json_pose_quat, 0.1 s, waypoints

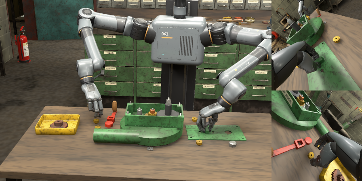R 544 -331 58, 0 0 -100, 82 57 0, 45, tips 17 16 123, 26 77 124, 6 77 124, -13 41 67. L 534 182 22, 0 0 -100, -18 98 0, 9, tips 16 -35 123, 25 -60 124, 6 -61 124, -14 -43 56. Base. Camera 1935 142 763, -91 -18 -38, -20 98 0
{"right": {"position": [0.544, -0.331, 0.058], "rotation": [0.000, -0.462, -0.887, -0.001], "gripper": 0.045, "thumb": [0.017, 0.016, 0.123], "index": [0.026, 0.077, 0.124], "middle": [0.006, 0.077, 0.124], "ring": [-0.013, 0.041, 0.067]}, "left": {"position": [0.534, 0.182, 0.022], "rotation": [0.002, -0.093, 0.996, -0.001], "gripper": 0.009, "thumb": [0.016, -0.035, 0.123], "index": [0.025, -0.060, 0.124], "middle": [0.006, -0.061, 0.124], "ring": [-0.014, -0.043, 0.056]}, "base": [0.000, 0.000, 0.000]}

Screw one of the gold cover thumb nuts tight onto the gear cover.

{"right": {"position": [0.544, -0.331, 0.052], "rotation": [0.000, -0.459, -0.888, -0.001], "gripper": 0.046, "thumb": [0.017, 0.017, 0.123], "index": [0.026, 0.078, 0.124], "middle": [0.006, 0.078, 0.125]}, "left": {"position": [0.534, 0.182, 0.025], "rotation": [0.001, -0.092, 0.996, 0.008], "gripper": 0.000, "thumb": [0.027, -0.086, 0.086], "index": [0.023, -0.032, 0.109], "middle": [0.006, -0.033, 0.108], "ring": [-0.013, -0.043, 0.056]}}
